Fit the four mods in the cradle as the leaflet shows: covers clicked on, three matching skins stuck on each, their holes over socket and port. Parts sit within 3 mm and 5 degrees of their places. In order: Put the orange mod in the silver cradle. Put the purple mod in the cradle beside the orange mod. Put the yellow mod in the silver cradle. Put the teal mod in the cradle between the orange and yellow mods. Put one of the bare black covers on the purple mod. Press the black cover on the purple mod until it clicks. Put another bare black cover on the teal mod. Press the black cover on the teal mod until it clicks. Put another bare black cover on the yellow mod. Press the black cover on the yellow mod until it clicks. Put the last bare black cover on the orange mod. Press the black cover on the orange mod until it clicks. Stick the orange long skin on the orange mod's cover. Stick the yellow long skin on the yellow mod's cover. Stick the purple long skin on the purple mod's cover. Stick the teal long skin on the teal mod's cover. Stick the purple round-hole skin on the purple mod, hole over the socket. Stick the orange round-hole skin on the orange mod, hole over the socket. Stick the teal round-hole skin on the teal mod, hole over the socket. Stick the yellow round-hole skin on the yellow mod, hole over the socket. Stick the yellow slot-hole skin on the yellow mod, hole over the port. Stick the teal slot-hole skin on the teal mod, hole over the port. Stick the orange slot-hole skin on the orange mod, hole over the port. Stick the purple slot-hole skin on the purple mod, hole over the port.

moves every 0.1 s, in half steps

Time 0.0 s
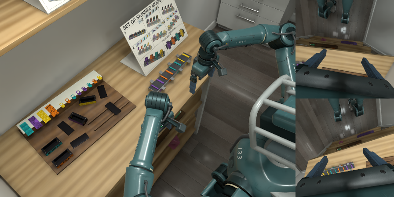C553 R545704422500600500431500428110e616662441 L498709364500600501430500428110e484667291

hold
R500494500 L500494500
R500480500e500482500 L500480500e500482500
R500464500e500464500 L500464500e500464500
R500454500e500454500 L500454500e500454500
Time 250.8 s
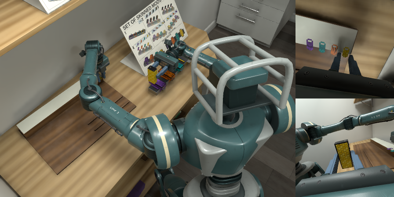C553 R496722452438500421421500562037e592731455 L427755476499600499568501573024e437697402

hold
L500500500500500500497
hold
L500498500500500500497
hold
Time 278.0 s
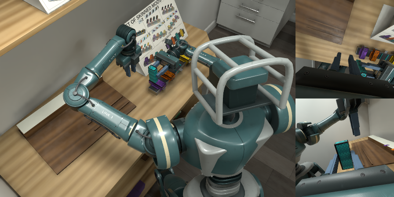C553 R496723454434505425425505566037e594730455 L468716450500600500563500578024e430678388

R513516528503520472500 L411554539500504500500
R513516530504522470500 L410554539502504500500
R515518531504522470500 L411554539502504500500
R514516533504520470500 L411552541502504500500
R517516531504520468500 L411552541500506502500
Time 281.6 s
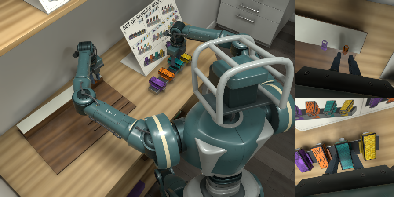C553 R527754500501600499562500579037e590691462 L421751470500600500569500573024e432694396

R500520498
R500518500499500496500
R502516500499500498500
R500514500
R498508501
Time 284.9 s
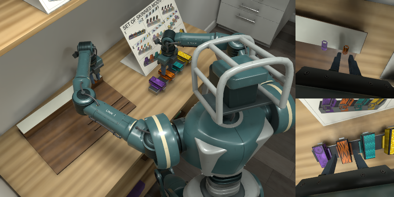C553 R515752485499600501562500579050e586689461 L421751470500600500569500573024e432694396

hold
hold
hold
R500500500502500500500
R500502500 L500502500
R500516502498500500500 L500510498500500502500
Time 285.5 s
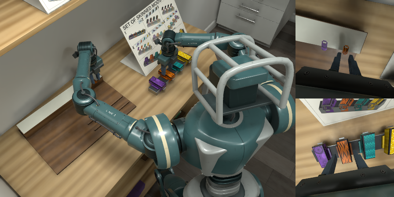C553 R515752485499600502562499579050e586689461 L421751470500600500569500573024e432694396

R499528504497500497500 L500520498
R500532502 L498524500498500501500
R500526500 L498518500
R500516500 L502510500
hold
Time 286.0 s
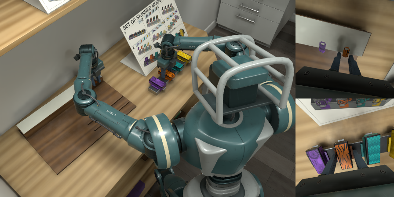C553 R515758485500600500562500579050e584692460 L421756469499600499569502573024e432696396

hold
R500500500500500500460 L500500500500500500497
R500500500500500500460
R500500500500500500460 L500500500500500500497
R500500500500500500460 L500500500500500500497
L500500500500500500497
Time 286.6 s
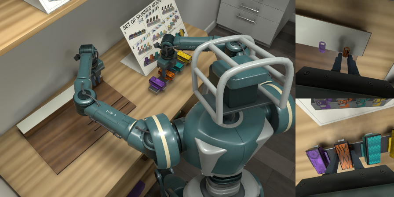C553 R515758485500600500562500579038e584692460 L421756469499600499569502573018e432696396

L500500500500500500497
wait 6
R501500502
hold
hold
R501476502
R500454500500498502500
R495444495499492512500
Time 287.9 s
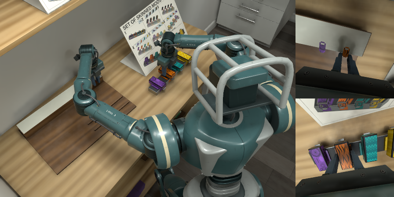C553 R515754485499600500561500579037e585690461 L421756469499600499569502573017e432696396

R489450487496484522500
R484464483497480528500
R482478481496478530500
R482486481496476532500
R482484481496476532500
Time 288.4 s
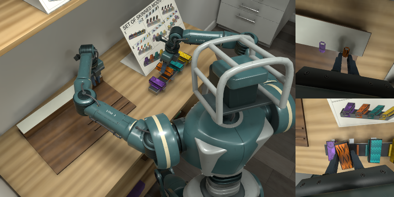C553 R511745481475597495544516588037e596690463 L421756469499600499569502573017e432696396

R485486480494478531500
R485484480494478531500
R485484480496478532500
R483484479496478532500
R485484480496478532500e527526501
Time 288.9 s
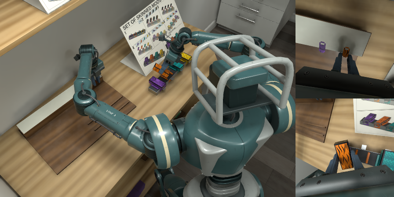C553 R506741475450585483518529594037e605698464 L421756469499600499569502573017e432696396

R487484480496478532500 Le500496498
R485482478496478532500
R485480478496476532500 L500494500
R487484478496476532500 L500474498
R489482479496478532500 L508448492
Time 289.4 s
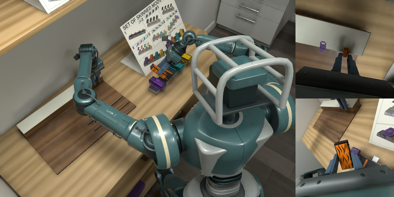C553 R502736470433567468488533594037e610707463 L421754469499600499569502573017e432694396

R489482479496478532500 L533440469
R487480478496478532500 L558444445
R488480476494478531500 L572452430
R489480477494478531500 L577458427
R489482477496478532500 L577462425
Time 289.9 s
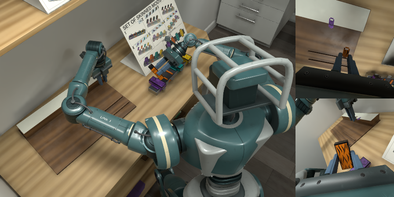C553 R499731464425544451460529587037e608718461 L436739456498600500569501573017e425689382

R489482477496476532500 L577462425
R491482477496478532500 L577462425
R491480477496478532500 L579460427
R491480477496478532500 L581456434e499476481
R493482478496478532500 L584450447498498500500
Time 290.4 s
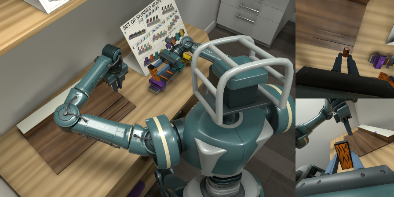C553 R497726458427519434436516575037e601727458 L456728437499600500569501573017e422685372

R493482478496478532500 L590444463498496500500
R495482480496478530500 L594442481498494500500
R496486484498482524500 L593438493498492500500
R497490489497488518500 L593438499498492500500
R498494493 L593442509498494500500
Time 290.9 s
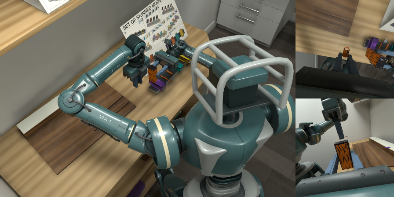C553 R496722453437501422422501563037e592731455 L481712432498600500564501577017e429675383

R499498498500498502500 L592452519498494500500
L583472538
L571494553500498498500e556474562
L554506555
L538508545
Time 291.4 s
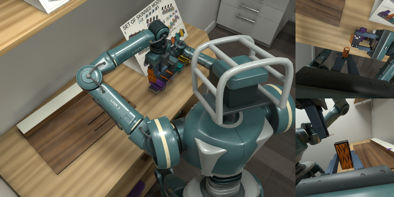C553 R495722453438500421421500562037e591731454 L501706443499600499562502579017e443666400

L518506525
hold
hold
hold
hold
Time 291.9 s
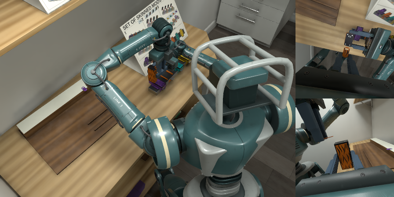C553 R495722453438500421421500562037e591731454 L504707446499600499562501579017e445666402

L486504513
L473508524500498498500
L469512525
L474512522502498499500
L484514513
